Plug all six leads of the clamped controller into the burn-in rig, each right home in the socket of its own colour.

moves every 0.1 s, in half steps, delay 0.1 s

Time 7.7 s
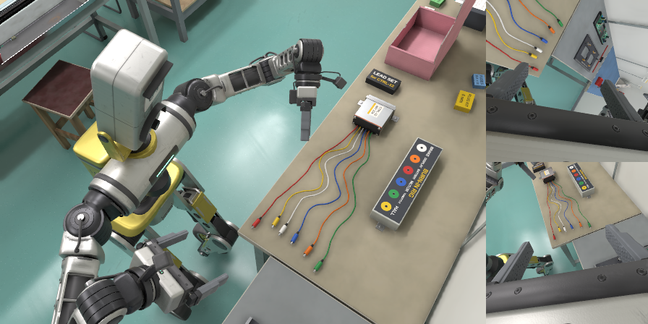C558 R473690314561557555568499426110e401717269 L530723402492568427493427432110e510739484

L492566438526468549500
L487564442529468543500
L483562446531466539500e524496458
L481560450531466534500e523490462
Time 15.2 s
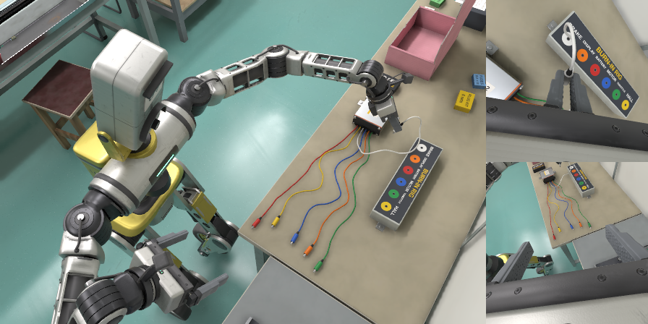C558 R473690314561557555568499426110e401717269 L609761437553580472485476404011e515729481

L557510490507520468500
L552512484507520468500
L547512481507522468500
L540512479508520469500
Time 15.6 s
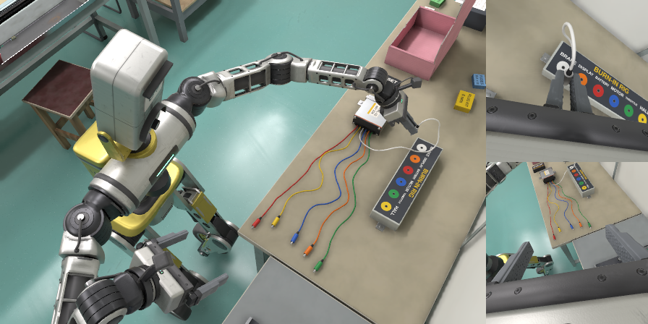C558 R473690314561557555568499426110e401717269 L621763435566567466466487407011e517733477

L531512478506518471500
L524510482505516475500
L517508486504514480500
L512506492504510486500
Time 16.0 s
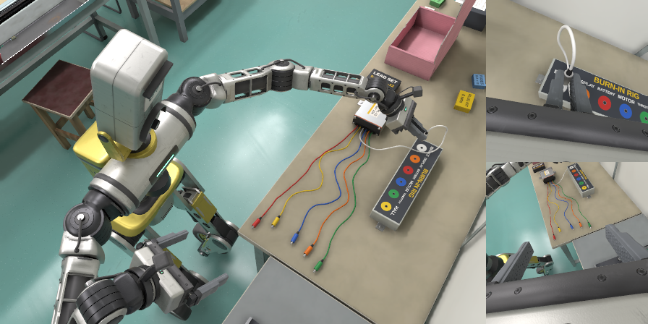C558 R473690314561557555568499426110e401717269 L626765431573556460453498412011e517736474

hold
L502502499500502497500
hold
hold
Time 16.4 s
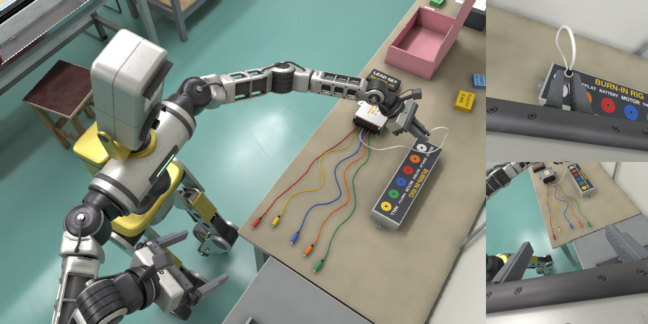C558 R473690314561557555568499426110e401717269 L627766431574554459451501413011e517737473

L500510500
L501520502
L501526502
L501524504
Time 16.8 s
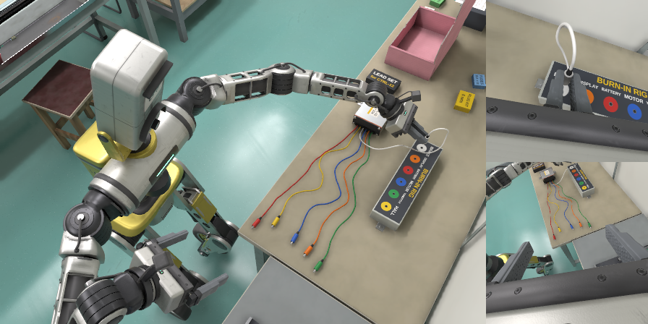C558 R473690314561557555568499426110e401717269 L627769431574554459451501413011e517738473

L500522503
L500518500
L502516499
L500516500
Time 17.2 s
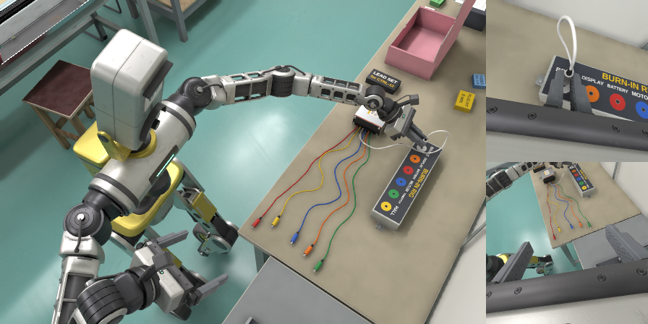C558 R473690314561557555568499426110e401717269 L627773431574554459451501413011e517740472

L498522501
L497530500
L497538500
L496546501
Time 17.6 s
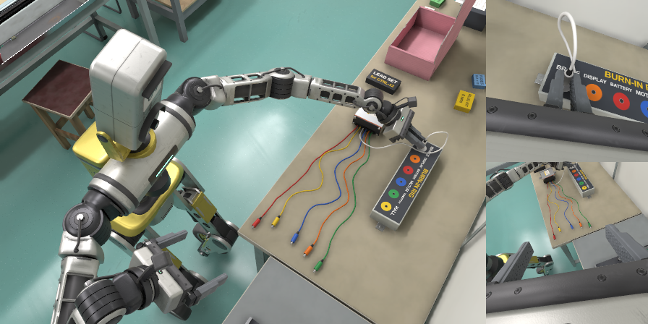C558 R472690314561557555568499426110e401717269 L627775431575551459452501413011e517741471

L497544500
L496536501
L496526501
L497514500
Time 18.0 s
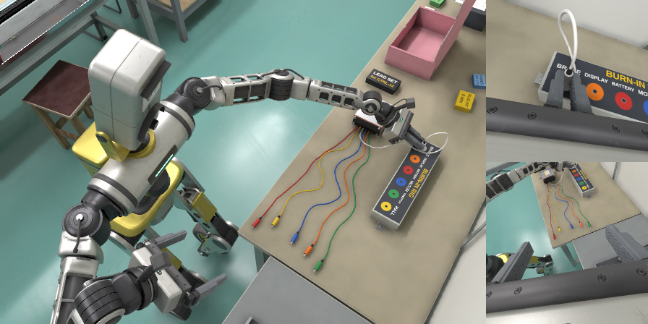C558 R472690314561557555568499426110e401717269 L628776431576550458452500412011e516743471

L497502500
L497494500
L497492500
hold
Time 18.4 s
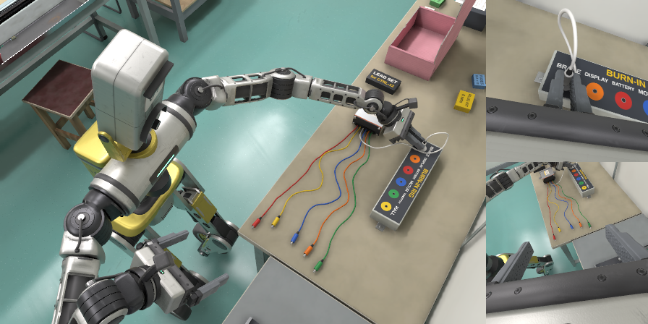C558 R473690314561557555568499426110e401717269 L628776431574554459451501413011e517741471

hold
L497490500497500500516
hold
L498494501500500500500
hold
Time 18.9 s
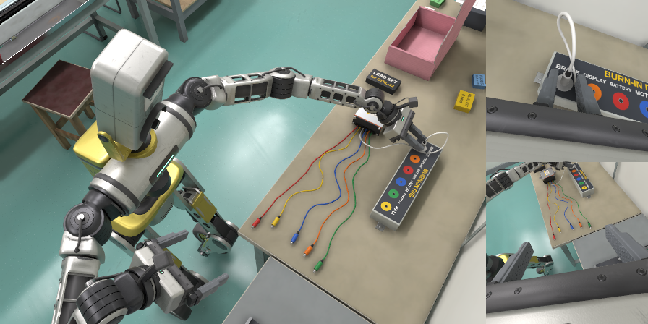C558 R473690314561557555568499426110e401717269 L627775431574553459452500413027e517741472

L498498501500500503500
L490492503498496507500
L480484507498492513500
L471478506497488518500
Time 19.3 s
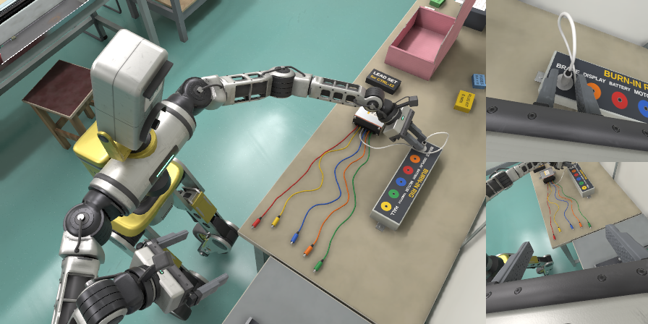C558 R473690314561557555568499426110e401717269 L626774432573556460453498412027e516739474

L460474503495486525500
L449472493494482529500
L442472484495480531500
L437476475495480534500
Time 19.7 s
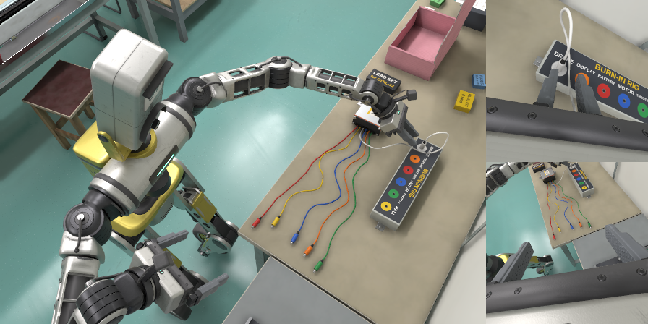C558 R473690314561557555568499426110e401717269 L618769432567566465463488408027e515735479

L432478466493480532500e501474510
L429480458493480532500e503480503
L426482450493480532500
L426484442495482534500
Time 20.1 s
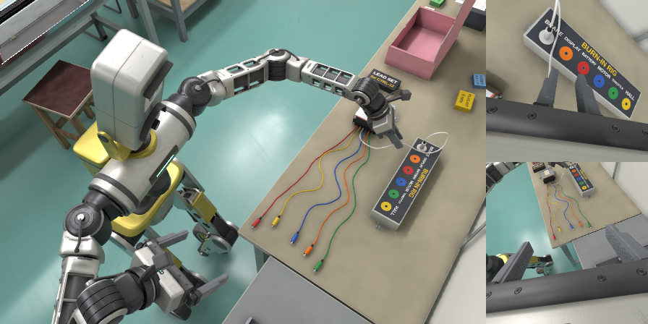C558 R473690314561557555568499426110e401717269 L602764424553580472484477404027e515730481

L424488436495482534500
L422490430492480533500
L422494427493480532500
L422496425493480532500
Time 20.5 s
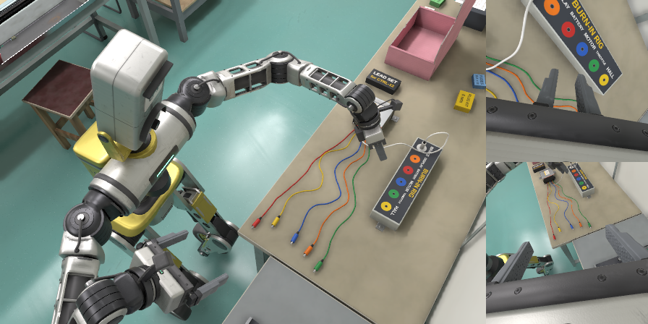C558 R473690314561557555568499426110e401717269 L585761410536590474504471404027e518730475

L421500423495480534500
L422502422495480534500
L425504422493480532500
L427508421493480532500
